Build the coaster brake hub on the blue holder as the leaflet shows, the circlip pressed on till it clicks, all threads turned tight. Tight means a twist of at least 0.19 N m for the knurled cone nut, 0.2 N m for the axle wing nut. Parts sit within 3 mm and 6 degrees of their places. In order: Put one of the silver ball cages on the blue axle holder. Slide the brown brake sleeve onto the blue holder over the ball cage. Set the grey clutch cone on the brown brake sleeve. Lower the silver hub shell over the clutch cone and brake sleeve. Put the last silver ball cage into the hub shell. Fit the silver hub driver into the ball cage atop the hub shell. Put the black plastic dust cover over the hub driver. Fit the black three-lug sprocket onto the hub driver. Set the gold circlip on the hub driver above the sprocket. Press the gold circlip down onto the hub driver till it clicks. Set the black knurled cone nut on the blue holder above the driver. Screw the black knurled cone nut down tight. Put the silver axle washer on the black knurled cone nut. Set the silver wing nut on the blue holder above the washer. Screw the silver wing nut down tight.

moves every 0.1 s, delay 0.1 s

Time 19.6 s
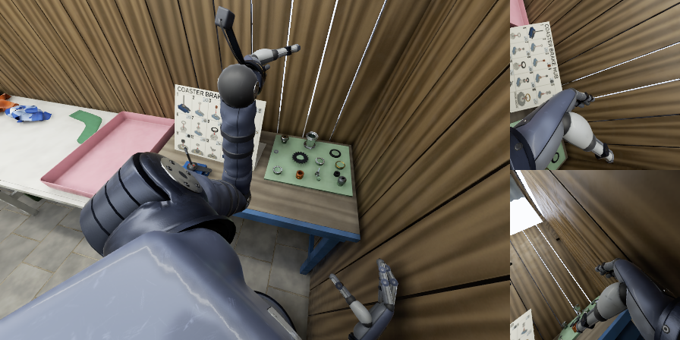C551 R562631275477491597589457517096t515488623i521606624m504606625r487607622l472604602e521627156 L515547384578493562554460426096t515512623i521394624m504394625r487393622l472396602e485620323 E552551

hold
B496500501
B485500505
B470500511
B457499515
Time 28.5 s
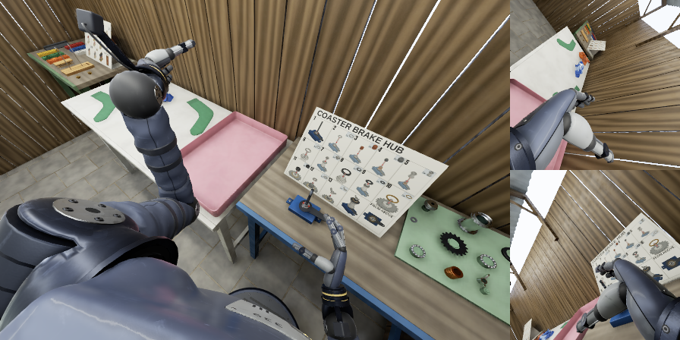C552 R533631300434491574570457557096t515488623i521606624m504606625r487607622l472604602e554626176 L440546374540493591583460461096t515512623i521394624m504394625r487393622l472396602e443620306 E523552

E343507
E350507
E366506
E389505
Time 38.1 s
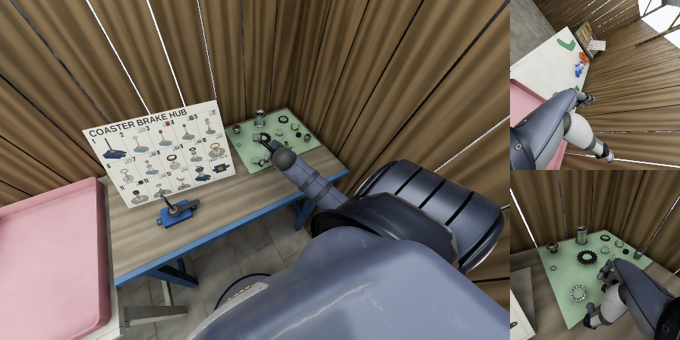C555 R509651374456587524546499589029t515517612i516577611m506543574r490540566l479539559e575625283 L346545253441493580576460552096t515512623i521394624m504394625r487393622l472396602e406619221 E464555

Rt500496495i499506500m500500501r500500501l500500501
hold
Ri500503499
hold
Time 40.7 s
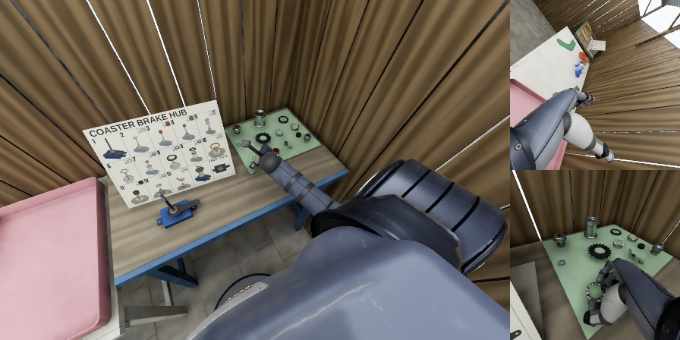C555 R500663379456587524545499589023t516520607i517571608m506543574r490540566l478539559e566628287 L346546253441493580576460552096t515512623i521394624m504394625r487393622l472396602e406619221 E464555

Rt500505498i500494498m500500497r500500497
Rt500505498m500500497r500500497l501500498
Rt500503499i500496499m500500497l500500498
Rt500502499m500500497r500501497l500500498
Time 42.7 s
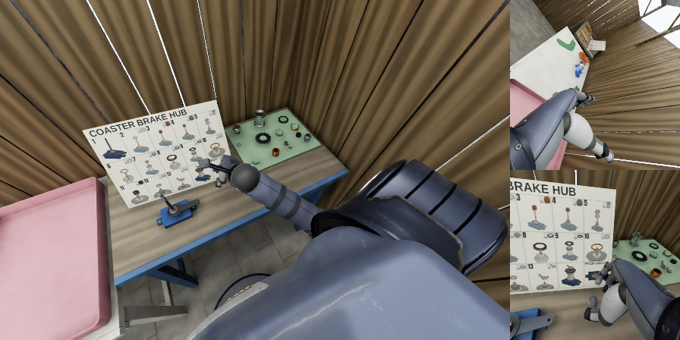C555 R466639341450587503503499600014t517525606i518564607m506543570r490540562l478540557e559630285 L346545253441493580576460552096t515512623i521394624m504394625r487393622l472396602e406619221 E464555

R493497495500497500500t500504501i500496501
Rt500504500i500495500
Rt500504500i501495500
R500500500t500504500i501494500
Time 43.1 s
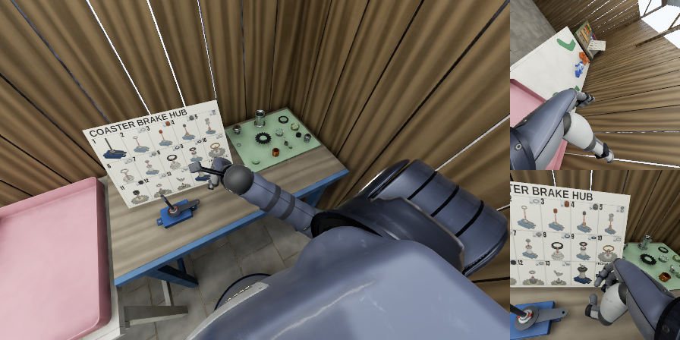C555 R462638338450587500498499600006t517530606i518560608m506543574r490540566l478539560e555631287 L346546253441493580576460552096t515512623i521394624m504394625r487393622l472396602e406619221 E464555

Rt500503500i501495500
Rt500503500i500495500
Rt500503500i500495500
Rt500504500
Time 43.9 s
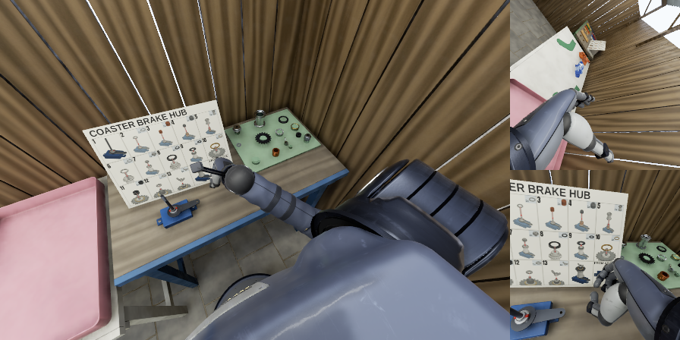C555 R464639339451587501501499600007t517531606i518562608m506543574r490540566l478539560e556631286 L346546253441493580576460552096t515512623i521394624m504394625r487393622l472396602e406619221 E464555

R532522516499508495500
R536524518499510495500t499494501
R536523518500511495500e518496494
R531520515500509495500t500499499e515496497
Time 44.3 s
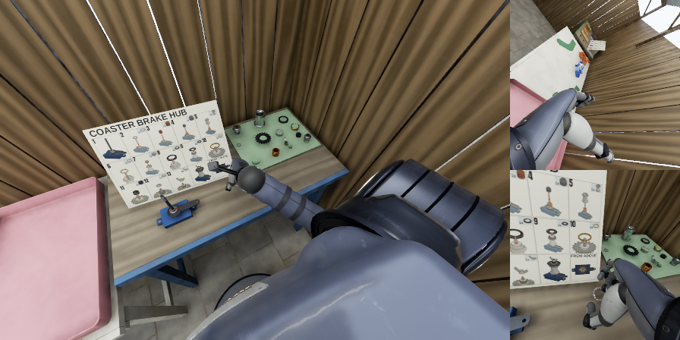C555 R478648346457590506513500599031t516515609i516579609m506543574r490540566l478539560e563629283 L346546253441493580576460552096t515512623i521394624m504394625r487393622l472396602e406619221 E464555

R525517512500507496500e511497497
R518512509500505497500e507498497
R512508506500504498500e504498499
R506504504e502499500
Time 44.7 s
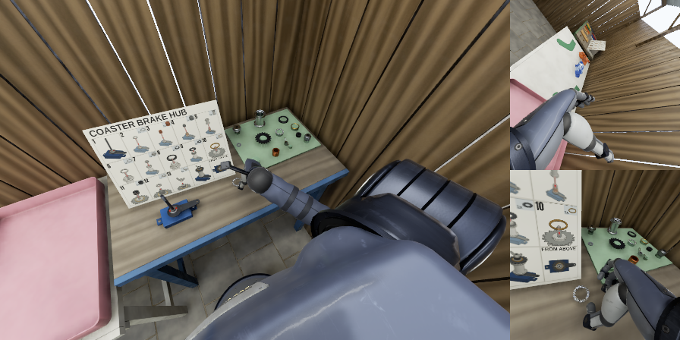C555 R488655351463592510523499597031t516515608i516579609m506543574r490540566l478539560e569628282 L346545253441493580576460552096t515512623i521394624m504394625r487393622l472396602e406619221 E464555

hold
hold
hold
R495506500
R489512501
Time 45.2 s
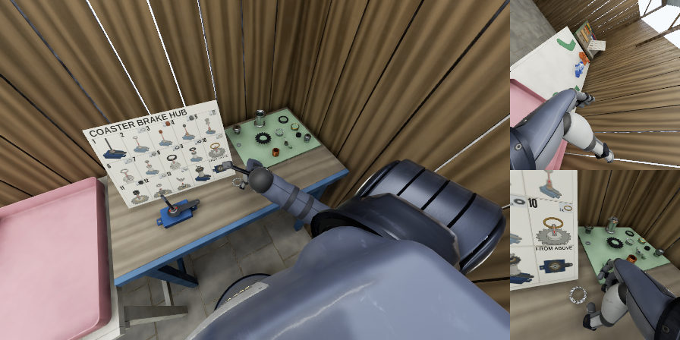C555 R489656352464593510524499597031t516515608i516579609m506543574r490540566l478539560e569628282 L346546253441493580576460552096t515512623i521394624m504394625r487393622l472396602e406619221 E464555

R485517503
R485519503
R489517502
R492514501
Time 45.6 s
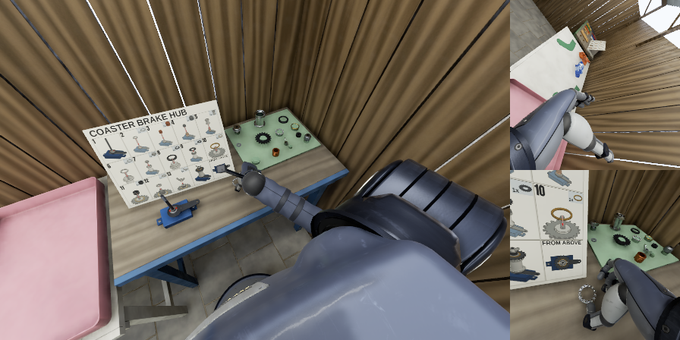C555 R484663353464593510524499597032t516515608i516579609m506543574r490540566l478539560e564630281 L346546253441493580576460552096t515512623i521394624m504394625r487393622l472396602e406619221 E464555

R496511500
R498509500
R499505500
hold
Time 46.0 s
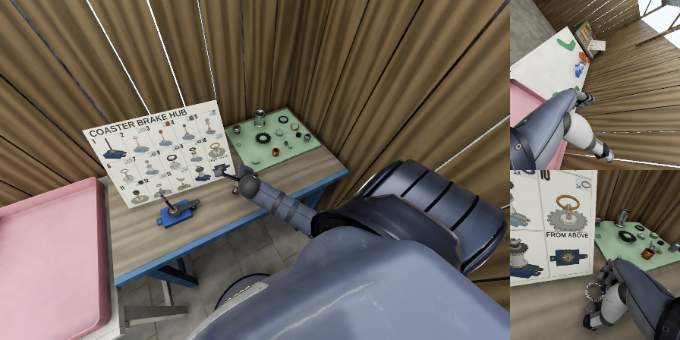C555 R481668353464593510524499597032t516515608i516579609m506543574r490540566l478539560e561630281 L346546253441493580576460552096t515512623i521394624m504394625r487393622l472396602e406619221 E464555

Rt501503499i501497498
Rt501505499i501496498
Ri501496499
Rt500505500i500495500
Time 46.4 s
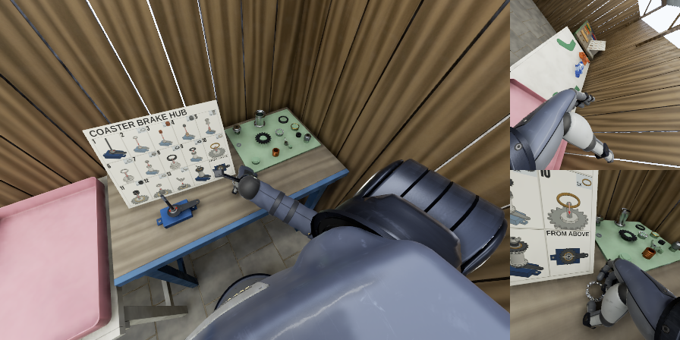C555 R481668353464593510524499597027t517518607i516576607m506543574r490540566l478539560e561630281 L346546253441493580576460552096t515512623i521394624m504394625r487393622l472396602e406619221 E464555

Rt500504500i500495500
Ri500495500
Rt500499499i500499499
Rt500501499i501497499m500500498r500501498l501500498
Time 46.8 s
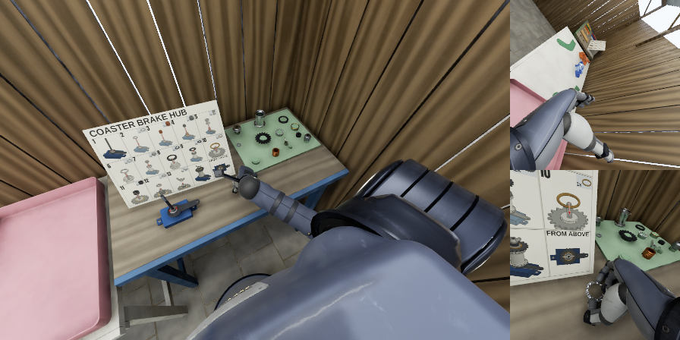C555 R481668353464593510524499597022t517521607i517572608m506543574r490540566l478539560e561630281 L346546253441493580576460552096t515512623i521394624m504394625r487393622l472396602e406619221 E464555

Rt500502499m500500497r500500497
Rt500504499i500496499m500500497l501500497
Rt500505499i500495499m500500497r500500497
Rt500502499i500497499m500500497r500500497l500500498
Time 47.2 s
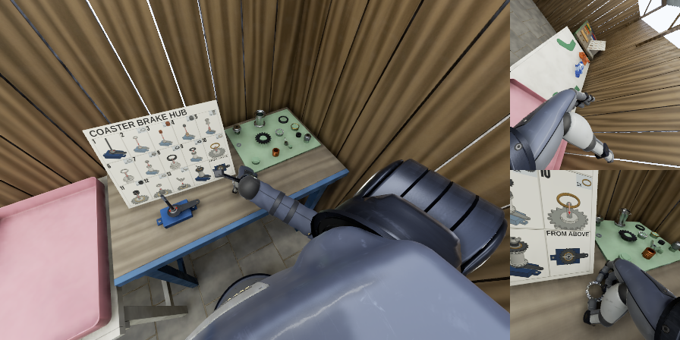C555 R481668353464593510524499597022t517521607i517572607m506543571r490540563l479539557e561630281 L346546253441493580576460552096t515512623i521394624m504394625r487393622l472396602e406619221 E464555

Rm500500497l500500498
R500499500r500501498l500501498
R500494500
R499487500
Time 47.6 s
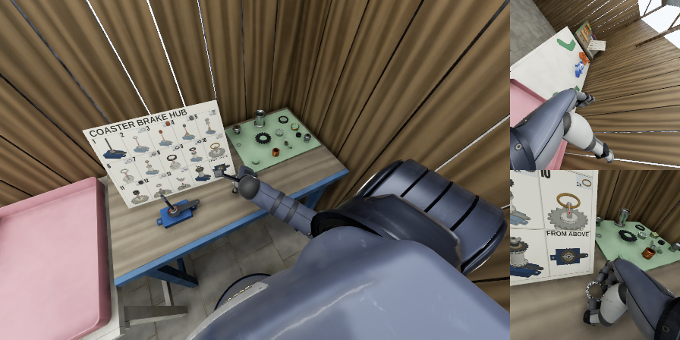C555 R481668353464593510524499597022t517521607i517572607m506543568r490540560l478540555e561630281 L346546253441493580576460552096t515512623i521394624m504394625r487393622l472396602e406619221 E464555

R496478498500498500500e499499508
R490471493500496500500e497499510
R478471485500492499500
R467473478500488499500
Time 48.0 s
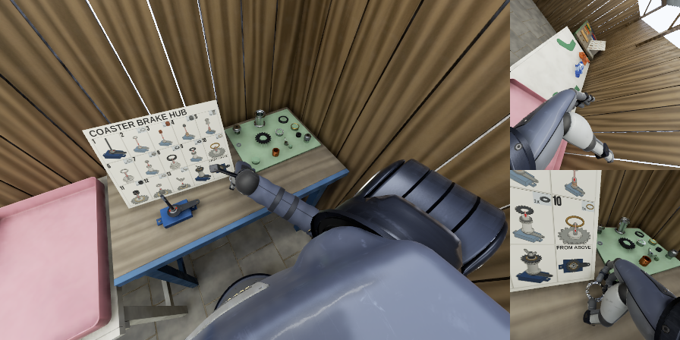C555 R478658351463593509520498598022t517521607i517572607m506543568r490541560l478540554e561630283 L346545253441493580576460552096t515512623i521394624m504394625r487393622l472396602e406619221 E464555

R461473475500485500500
R461473475499484500500e479500514
R462474475499483500500e478499516
R462474475500483501500e475499514
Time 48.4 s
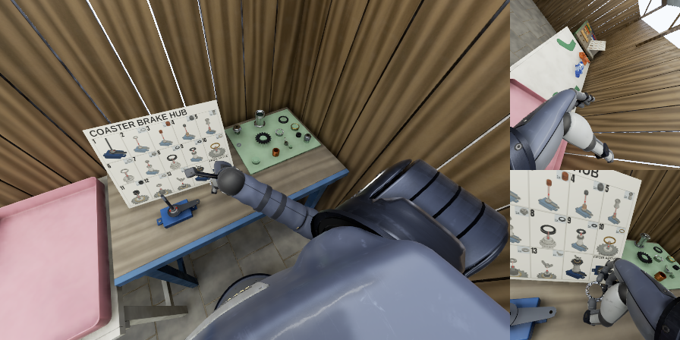C555 R461646340463593500497499600022t517521607i517572607m506543568r490541560l478540554e552631288 L346546253441493580576460552096t515512623i521394624m504394625r487393622l472396602e406619222 E464555

R462473475500483501500e471498513
R461473475500484500500e471494521
R461474475500485500500e471489529
R463477477499487500500t500502499e472485533
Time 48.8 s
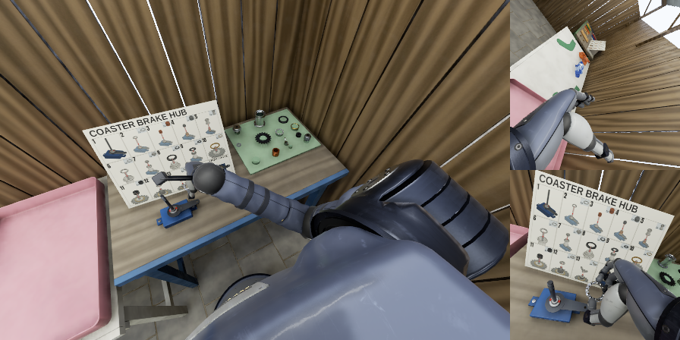C555 R444634329464593492473498596022t517521607i517572607m506543568r490541560l478540554e540629295 L346545253441493580576460552096t515512623i521394624m504394625r487393622l472396602e406619222 E464555

R467486480499492500500t500503499i501496499m500501499e476484530
R472496484499496500500t500504499i501495499m500501498r500501499l500500499e480485523
R479500488m500501498r500501498e485490515
R487501493500500501500t500505499i500494499m500500497r500501498l500501498e490494508
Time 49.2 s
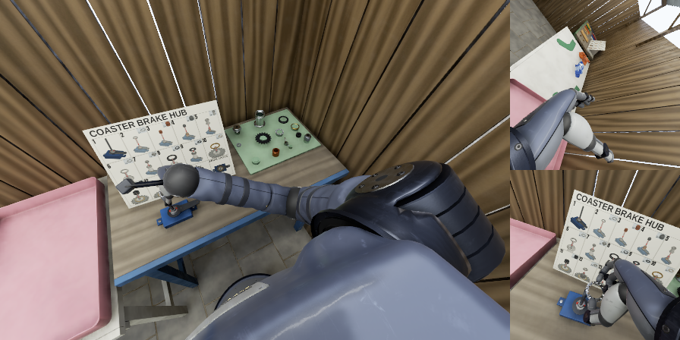C555 R430630320465593487462499593022t517521607i517572608m506544566r490541559l478540554e529623308 L346546253441493580576460552096t515512623i521394624m504394625r487393622l472396602e406619221 E464555

R494501496t500504499i500495499r500501498e496498503
Rt500503499i500497499
Rt500502499m500500501r500500501l501500501
Rm500500503l501499502
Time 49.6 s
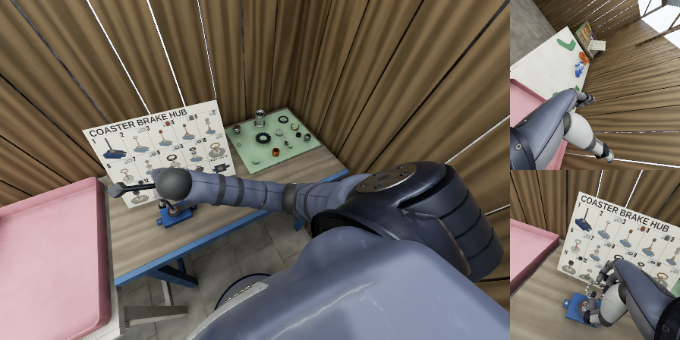C555 R427630319465593487463499593022t517521607i517572608m506544564r490542557l478541552e526621310 L346545253441493580576460552096t515512623i521394624m504394625r487393622l472396602e406619221 E464555

Rr500499502
hold
hold
R500501500
R500503500
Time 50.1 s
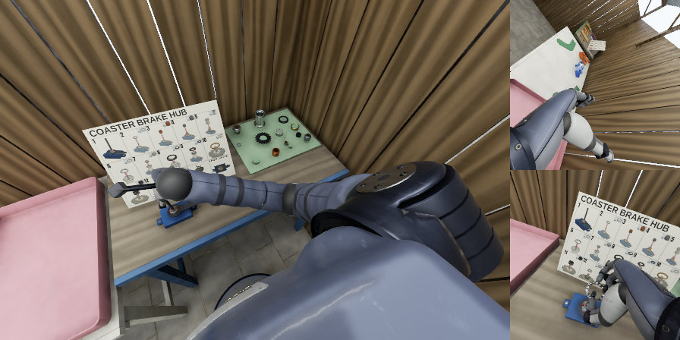C555 R427630319465593487463499593022t517521607i517572608m506544567r490541559l479540554e526621310 L346545253441493580576460552096t515512623i521394624m504394625r487393622l472396602e406619221 E464555

R500507500
R501511500
R501518500
R500525500
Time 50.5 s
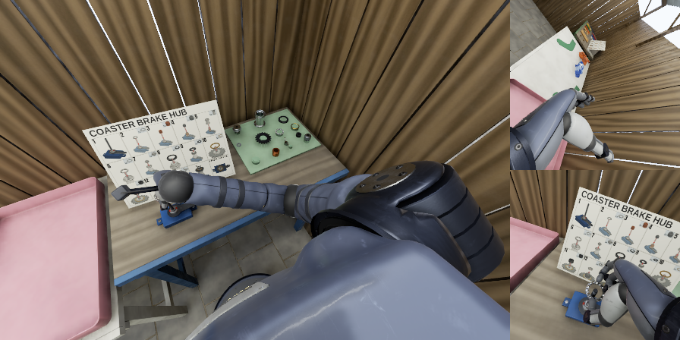C555 R427634319465593487463499593022t517521607i517572608m506544567r490541559l479540554e528622309 L346545253441493580576460552096t515512623i521394624m504394625r487393622l472396602e406619221 E464555

R500530500
R500533500
R501534500e510504495
R501531500e508503496
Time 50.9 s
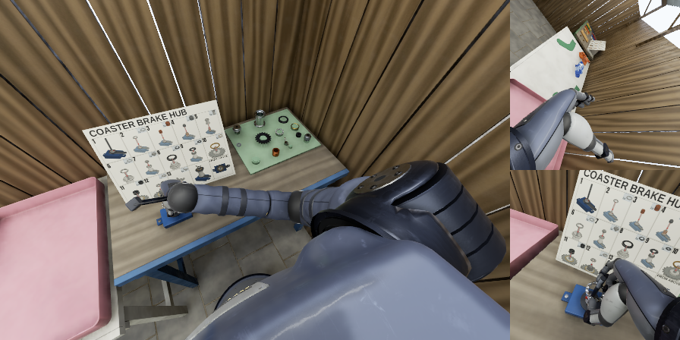C555 R427647319465593487462499593022t517521607i517572608m506544567r490541559l479540554e531625306 L346545253441493580576460552096t515512623i521394624m504394625r487393622l472396602e406619221 E464555

R500525500m500500501r500500501e505502495
R500518500
R500513500
R501509500
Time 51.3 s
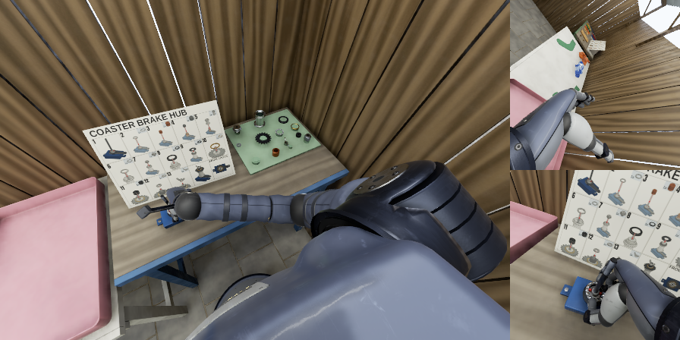C555 R427658319465593487462499593022t517521607i517572608m506544568r490541560l479540554e534626304 L346546253441493580576460552096t515512623i521394624m504394625r487393622l472396602e406619221 E464555

R500504500
R500501500
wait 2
R500500500500501500500t500501500i500498500
R500500500500503500500t500499500i500499500
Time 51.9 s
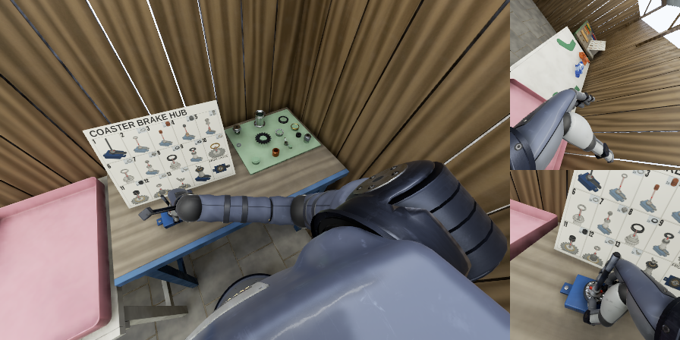C555 R427659319465593487463498593022t517521607i517572608m506544568r490541560l479540554e534626303 L346546253441493580576460552096t515512623i521394624m504394625r487393622l472396602e406619221 E464555

Rt500498500i500502500
R501499500t499497500i500503500
R504493501t499496500i499505500
R509487503i499504500m500500502r500500502l500500502
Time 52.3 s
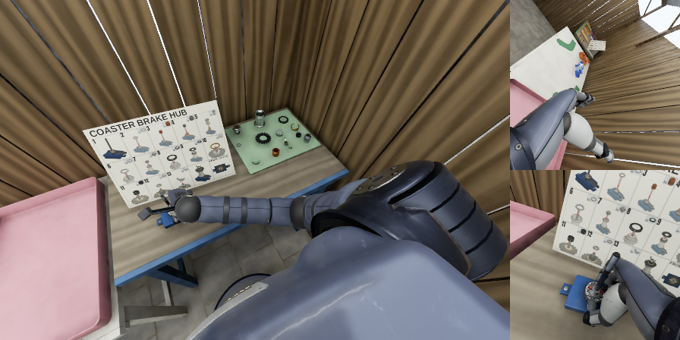C555 R427659319464593488465498594025t517519607i517573608m506544568r490541560l479540554e534626302 L346546253441493580576460552096t515512623i521394624m504394625r487393622l472396602e406619221 E464555

R518486507m500499504
R525486511m500499505
R525481512r500500502l500500502e521494513
R520476511m500500502e515493515
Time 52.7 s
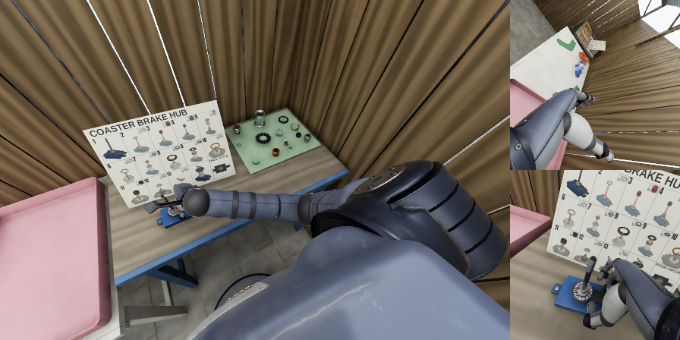C555 R435653322464593488465498594029t516516607i516577608m506543572r490541562l479540556e541626305 L346546253441493580576460552096t515512623i521394624m504394625r487393622l472396602e406619221 E464555

R513474510m500500501r500500502l500500502
R508477508r500500502
R504482505m500500501l500499501
R503488503r500499501
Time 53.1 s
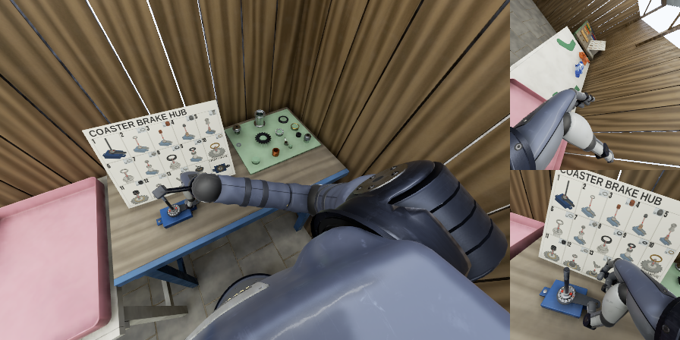C555 R441643326464593488465498594029t516516607i516577608m506543574r490541564l478540558e545623310 L346545253441493580576460552096t515512623i521394624m504394625r487393622l472396602e406619221 E464555

R502494502
Rr500499501l501500501
Rl501500501
hold
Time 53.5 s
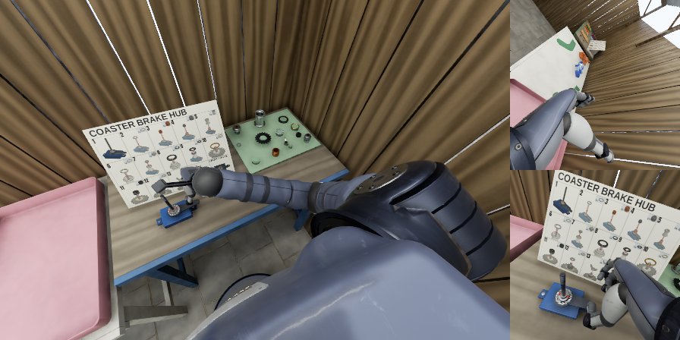C555 R442639327464593488465498594029t516516607i516577608m506543574r490540566l479539560e545622311 L346545253441493580576460552096t515512623i521394624m504394625r487393622l472396602e406619221 E464555

hold
Rt501499504i499503505
Rt503492512i498512514
Rt500482516i499522515
Rt497476512i501523509
Rt499482504
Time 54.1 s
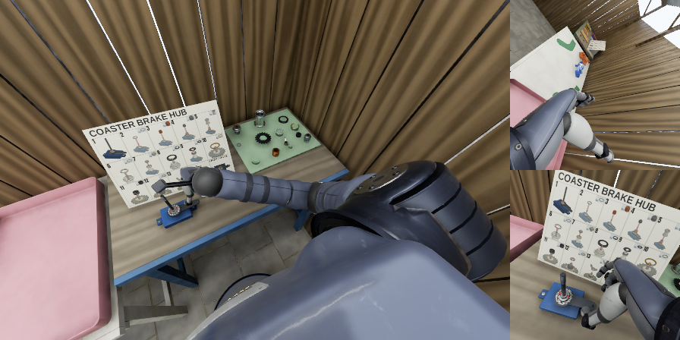C555 R442639327464593488465498594052t517503622i514596623m506543574r490540566l479539560e545622311 L346545253441493580576460552096t515512623i521394624m504394625r487393622l472396602e406619221 E464555

Rt499489500
hold
hold
R510501506500503501500t499504501i499496501
